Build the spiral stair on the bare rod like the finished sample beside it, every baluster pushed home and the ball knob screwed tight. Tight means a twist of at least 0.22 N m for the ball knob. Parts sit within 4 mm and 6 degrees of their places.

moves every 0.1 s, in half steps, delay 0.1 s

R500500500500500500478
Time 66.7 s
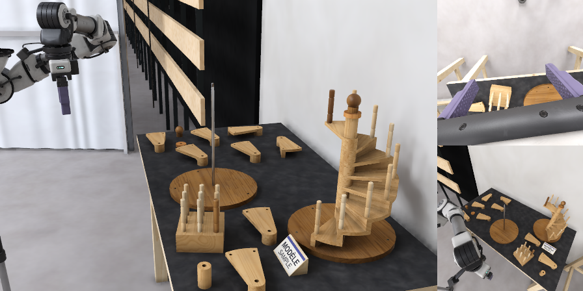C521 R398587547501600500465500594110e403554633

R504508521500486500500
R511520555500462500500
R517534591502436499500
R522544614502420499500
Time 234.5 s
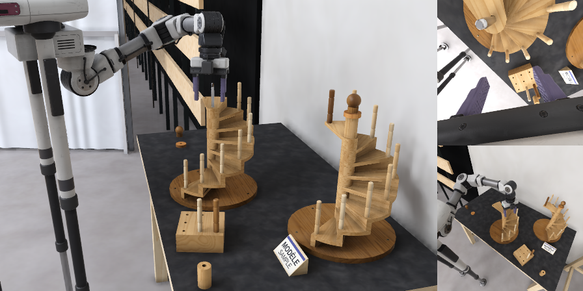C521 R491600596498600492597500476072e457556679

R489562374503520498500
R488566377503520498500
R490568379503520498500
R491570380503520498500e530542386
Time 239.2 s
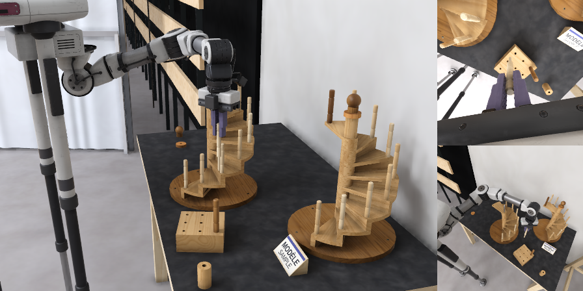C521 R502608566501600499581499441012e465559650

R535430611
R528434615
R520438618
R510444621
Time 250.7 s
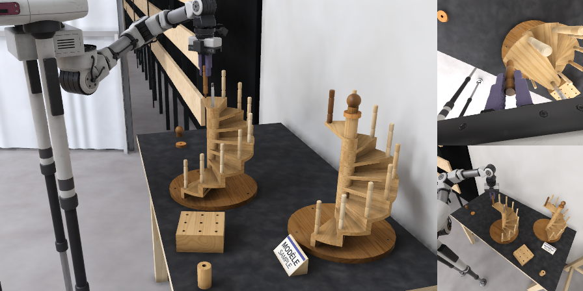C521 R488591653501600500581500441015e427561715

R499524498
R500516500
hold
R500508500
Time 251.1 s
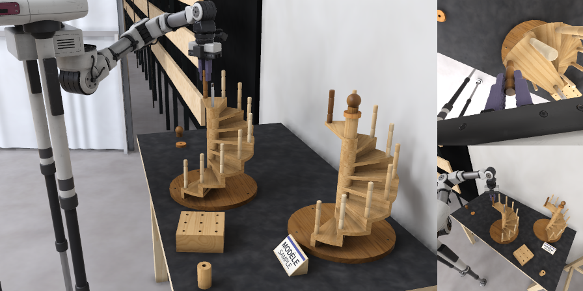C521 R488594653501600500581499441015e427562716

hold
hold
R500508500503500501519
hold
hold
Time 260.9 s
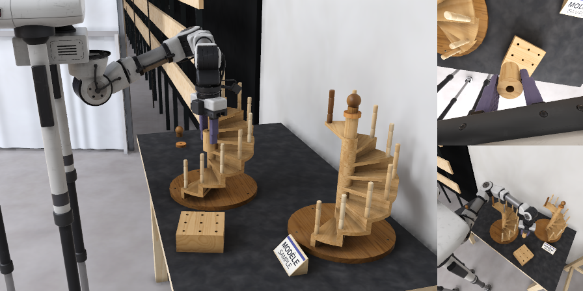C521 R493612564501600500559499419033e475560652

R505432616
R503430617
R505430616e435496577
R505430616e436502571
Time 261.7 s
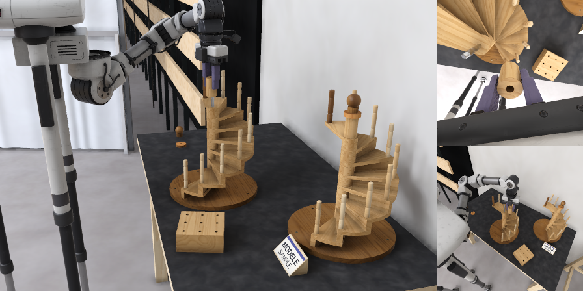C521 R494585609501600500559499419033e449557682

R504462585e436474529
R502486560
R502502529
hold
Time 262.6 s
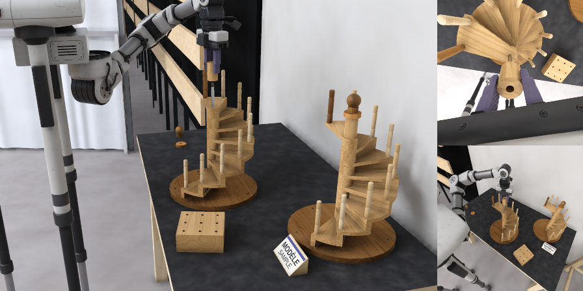C521 R494581622501600500559500419033e439555686

R500516500502500499500
R500522500
R500524500
R500528500
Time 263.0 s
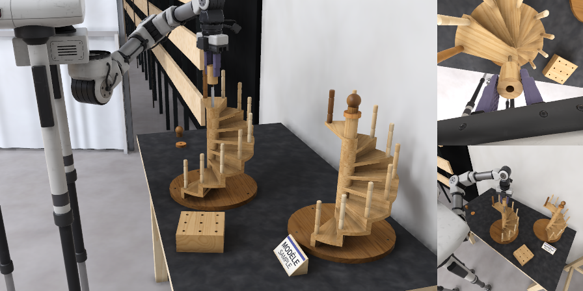C521 R494584622501600501559500419033e439556687

R500532500
R500546500
R500558500
R500566500
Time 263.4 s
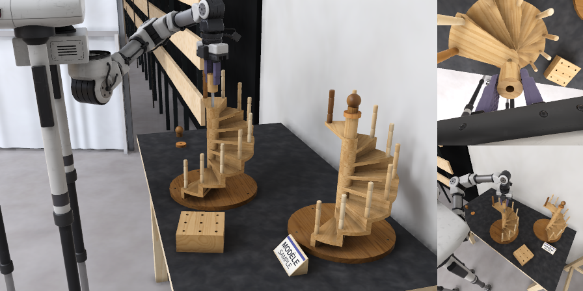C521 R494593622501600501559500419033e439560689

R500562500
R500546500
R500530500
hold
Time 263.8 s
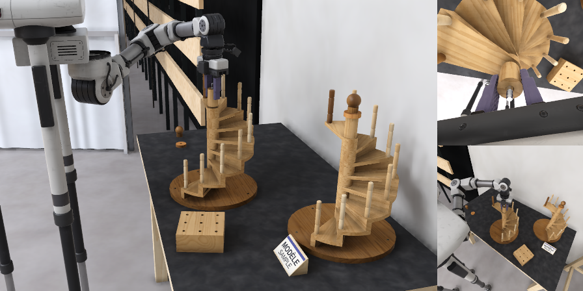C521 R494603622501600501559500419033e439565691

hold
R500504500
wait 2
R500504500500500500540
R500504500500500500540
R500504500500500500540
R500504500500500500540
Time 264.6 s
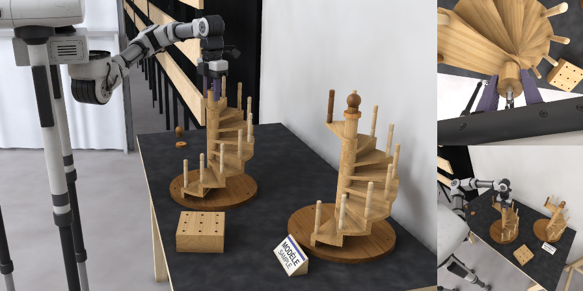C521 R494603622501600501559500420033e439565691

R500504500500500500540
hold
hold
hold
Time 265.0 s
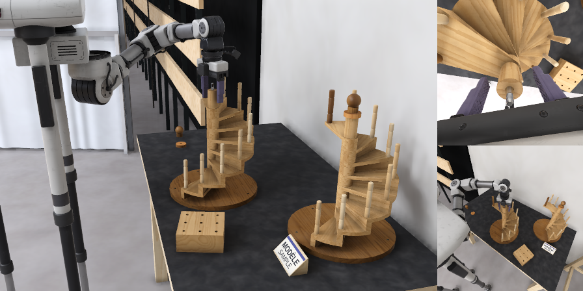C521 R494604622501600501559500420076e439565691

R500480500
R500444500e504478491
R496410505e499462487
R488388510e490452485
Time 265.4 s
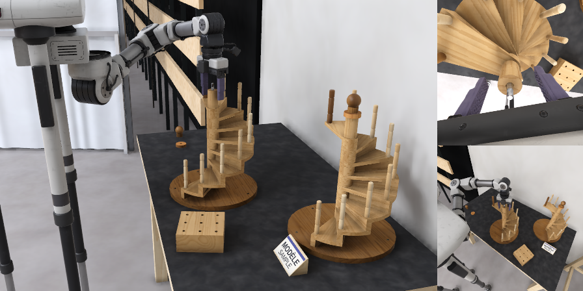C521 R494597622501600501559500420076e439561690

R466416529
R436478552e417484529
R416538570e386512548
R412566575e372524548
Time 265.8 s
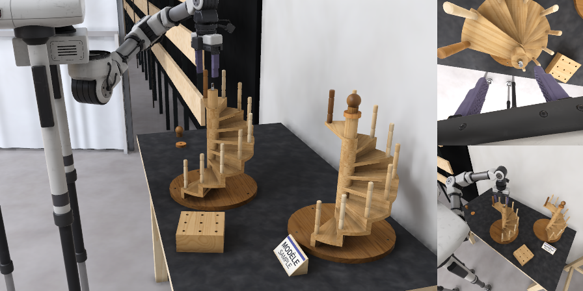C521 R486586629502600501559500420076e425558694

R421578574e374534540
R433582581e371532527
R447584588e378532516
R464584596e394546513
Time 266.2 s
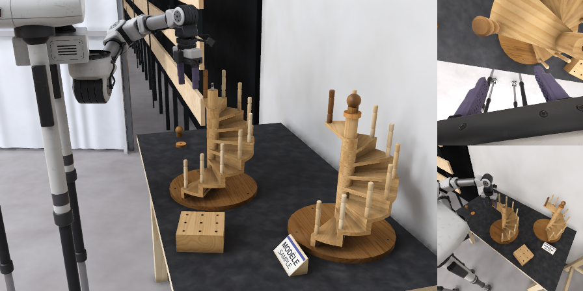C521 R471601645501600501559500420076e399564701

R478586599e415562511
R486586601501500502500e433570510
R487584603
R487584603
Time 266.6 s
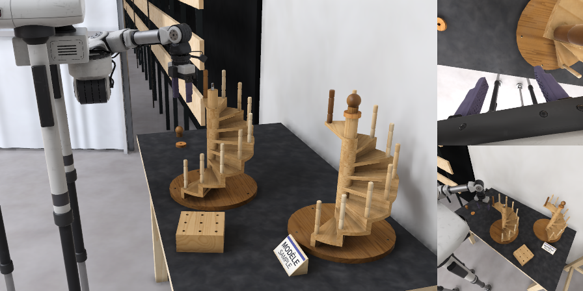C521 R466618665500600500559500419076e384577702

R487584603
R490586604
R490584604
R490584604
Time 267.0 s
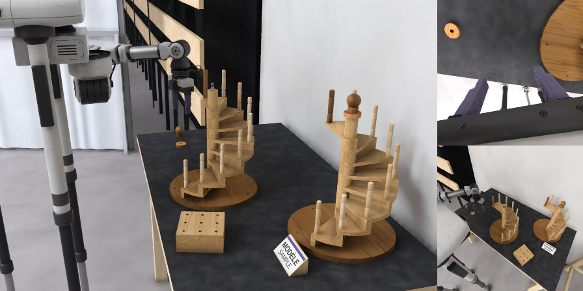C521 R463635685500600500559500420076e374588701

R489584606
R489586606
R488586605
R490586604e501542497
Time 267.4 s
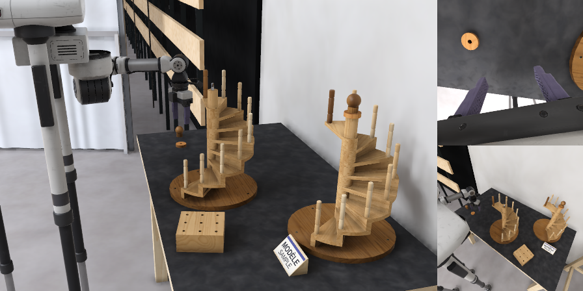C521 R461652706500600500559500420076e371596700

R489586602e509542499
R491588598e513546499
R493584578
R498576546
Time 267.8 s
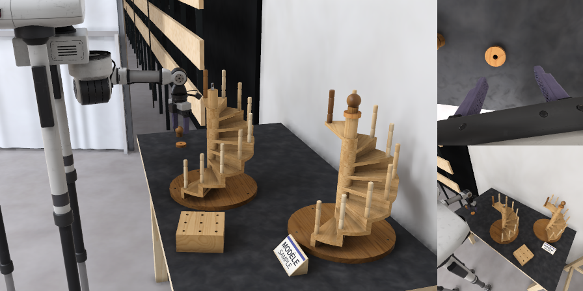C521 R458669726500600500560500420076e372605699

R500556519
R502528506
hold
R503500501500500500500
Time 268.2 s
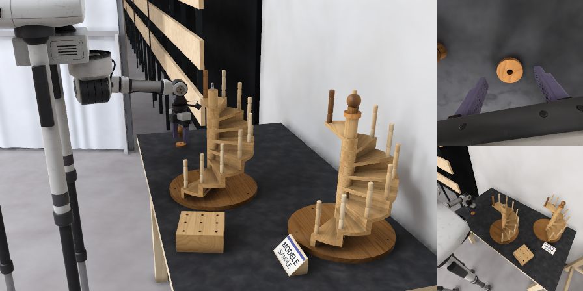C521 R458679730500600501560501420076e374608699

R502500499
R502504499
R500522500
R500542500
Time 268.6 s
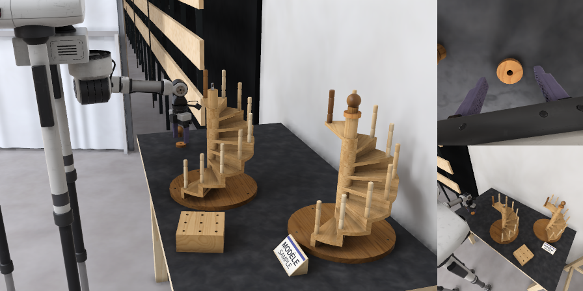C521 R458679730500600501560500420076e374609699

R500536500
hold
hold
hold
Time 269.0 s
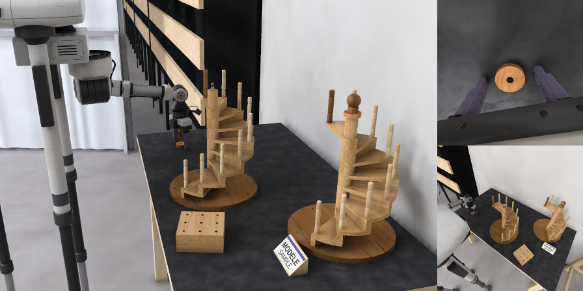C521 R458685730500600501560500420076e375611699

R500500500
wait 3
R498500501500500500460
R498500501500500500460
R500500500500500500460
hold
hold
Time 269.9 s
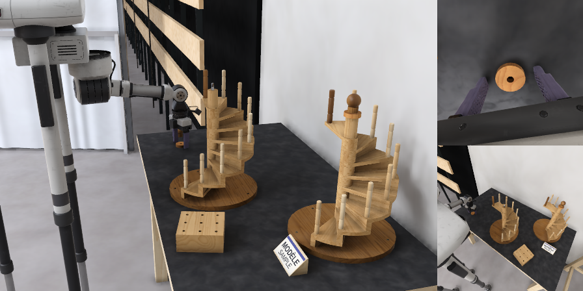C521 R458685730500600501560500420060e374611699

R500500500500500500460
R500500500500500500460
R500500500500500500490
R500480500500500500490
R501446497500500500490
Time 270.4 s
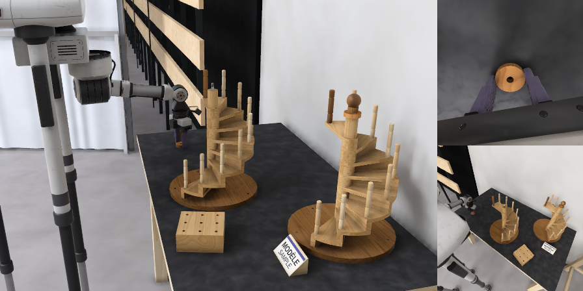C521 R458685730500600501560500420045e374611699

R501408490
R502386473
R505380452
R508386431e489452502
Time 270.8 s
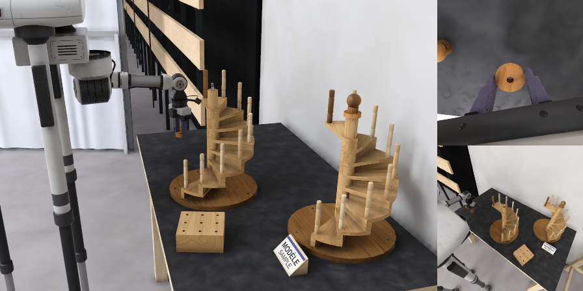C521 R458666726500600501559501420045e371600700

R512398414
R513408404
R513412397
R512414395
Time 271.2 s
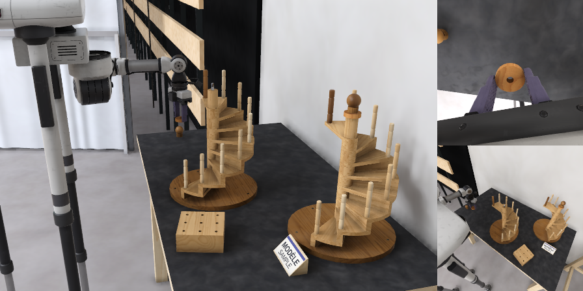C521 R460646709500600502559501420045e371592700

R514416394
R514416394
R512414393
R514414394e534432502
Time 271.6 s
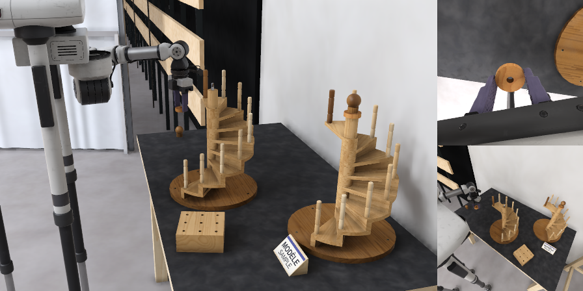C521 R463629688500600502559501420045e375582701

R514414394e539410494
R515414393e544410491
R517416392
R522418393
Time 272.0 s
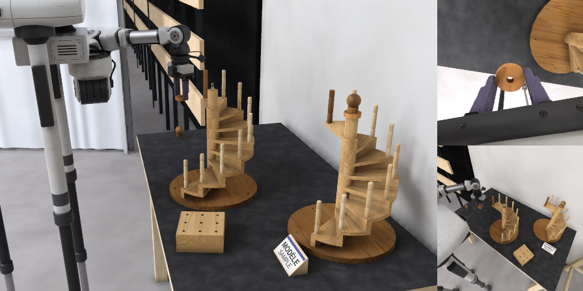C521 R465612667500600502559501419045e384565699

R530420394e583444490
R539422393e595444485
R551426397e605442476
R564434400e616448469
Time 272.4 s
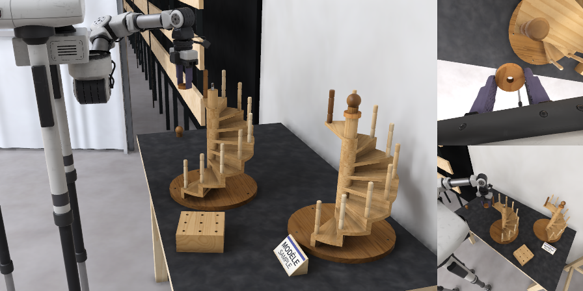C521 R472596646500600501559501419045e402553696

R578444406e634476469
R589456413e639488462
R584474430e612488460
R562496449e580498469
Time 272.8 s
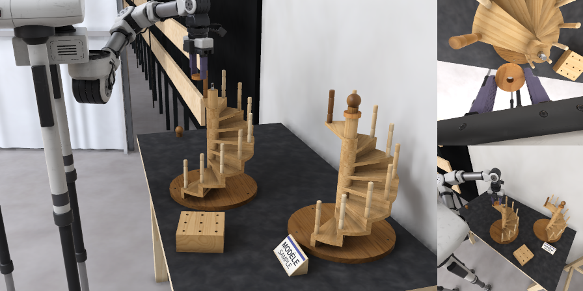C521 R487586628500600501559501419045e428548688

R536510470e548512486
R516510488
hold
hold
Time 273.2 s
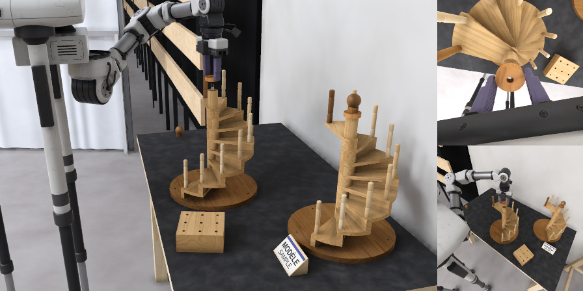C521 R494586622500600501559500419045e434549686

hold
R501506502
R501514502
R500522500
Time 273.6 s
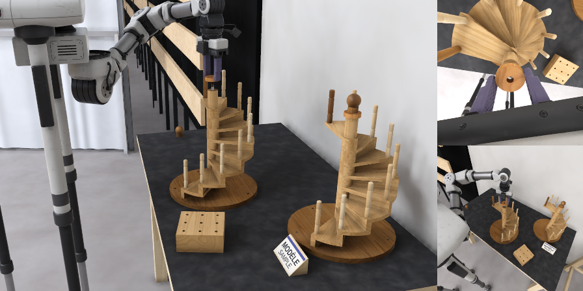C521 R494587622500600501559500419045e434550687

R500524500
R500524500
R500522500
R500520500
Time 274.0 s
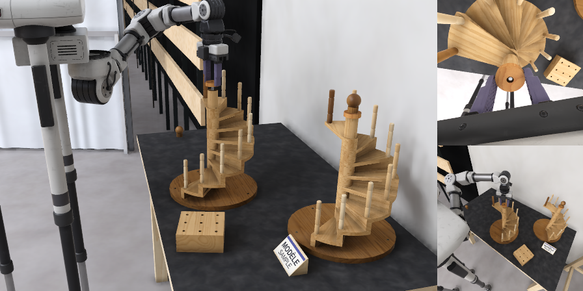C521 R494592622500600501559500419045e434552687

R500518500
R500512500
hold
hold
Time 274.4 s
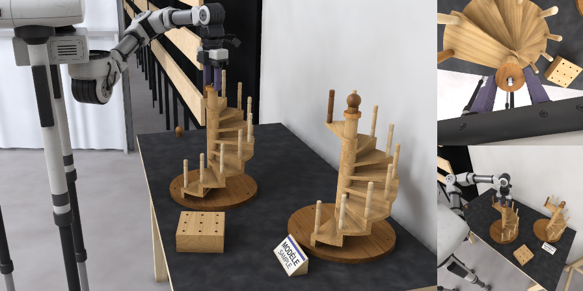C521 R494594622501600500559500419045e434552688

R500504500500500500526
hold
hold
hold
hold
